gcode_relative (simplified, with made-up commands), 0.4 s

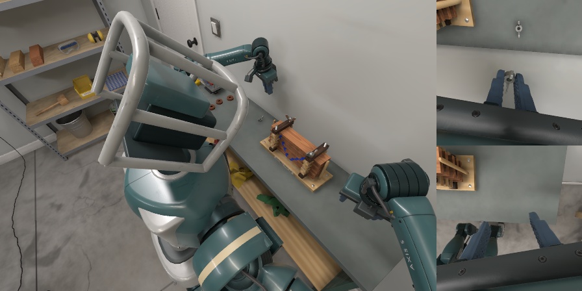R 375 -278 218, 25 6 -97, 26 -97 0, 64. L 565 273 188, 26 -4 -96, 16 99 0, 17. Base. Camera 6 -294 750, 27 59 -76, 84 -53 -11

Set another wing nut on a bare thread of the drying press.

T2 G91 G1 X-11.0 Y-96.8 Z12.3 A0.3 B-0.1 C-6.6 S0.0
